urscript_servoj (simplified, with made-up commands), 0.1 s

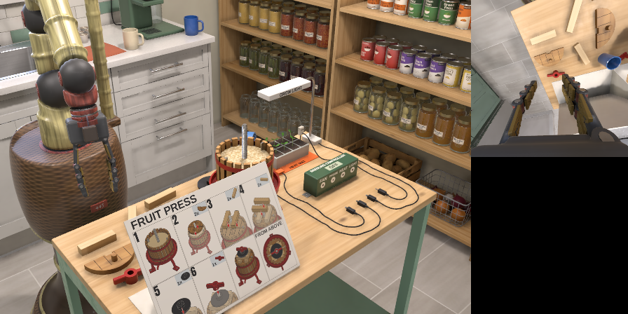R joints 15 -9 32 104 -1 41 3, 518 -128 252, 19 -6 -98, 30 96 0, 59. Torso joints 184. Base. Camera 1558 -581 948, -65 57 -50, 66 75 -1
servoj([0.2545, -0.1523, 0.5598, 1.8209, -0.0131, 0.7082, 0.0552])
rq_move(142)
set_torso([0.184])
set_base([0.000, 0.000, 0.0000])

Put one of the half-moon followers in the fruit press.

servoj([0.2534, -0.1557, 0.5582, 1.8207, -0.0131, 0.7133, 0.0564])
set_torso([0.163])
set_base([0.000, 0.000, 0.0002])
